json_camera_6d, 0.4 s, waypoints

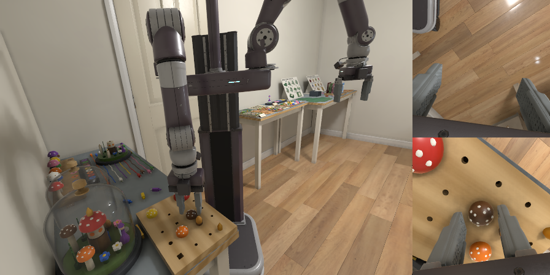R -47 210 549, 8 94 33, 99 -4 -13, 41. L 592 -161 758, 8 94 32, 99 -5 -10, 94. Base. Camera 1199, -8 -94 -32
{"right": {"position": [-0.047, 0.210, 0.549], "rotation": [0.110, -0.337, 0.935, 0.990, -0.041, -0.132], "gripper": 0.041}, "left": {"position": [0.592, -0.161, 0.758], "rotation": [0.075, -0.330, 0.941, 0.994, -0.052, -0.098], "gripper": 0.094}, "base": [0.000, 0.000, 0.000]}

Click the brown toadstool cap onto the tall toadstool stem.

{"right": {"position": [-0.045, 0.224, 0.554], "rotation": [0.110, -0.334, 0.936, 0.990, -0.042, -0.132], "gripper": 0.041}, "left": {"position": [0.592, -0.161, 0.758], "rotation": [0.075, -0.329, 0.941, 0.994, -0.053, -0.098], "gripper": 0.094}, "base": [0.000, 0.000, 0.000]}
